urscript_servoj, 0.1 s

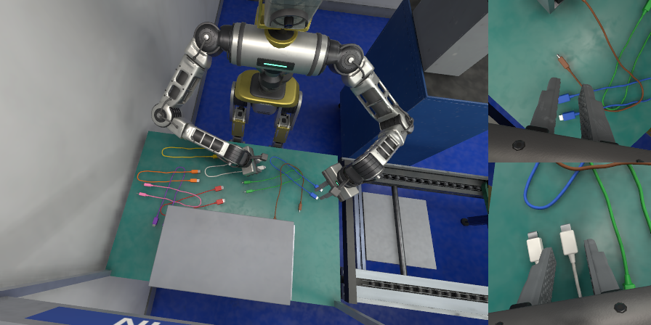R joints 50 31 -80 106 73 -65 -41, 325 6 38, -16 47 -87, 95 32 0, 32. L joints 44 54 -36 112 75 -92 -13, 444 233 190, 19 -28 -94, -82 -57 0, 22. Torso joints 456. Base. Camera 667 -42 971, -35 -1 -94, -14 99 4
servoj([0.8674, 0.5467, -1.3893, 1.8463, 1.2827, -1.1292, -0.7200]) # right
rq_move(181) # right
servoj([0.7650, 0.9493, -0.6242, 1.9529, 1.3163, -1.5987, -0.2197]) # left
rq_move(205) # left
set_torso([0.456])
set_base([0.000, 0.000, 0.0000])

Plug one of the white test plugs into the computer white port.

servoj([0.8461, 0.5238, -1.4050, 1.8192, 1.2542, -1.1073, -0.7210]) # right
set_base([0.000, 0.000, -0.0001])
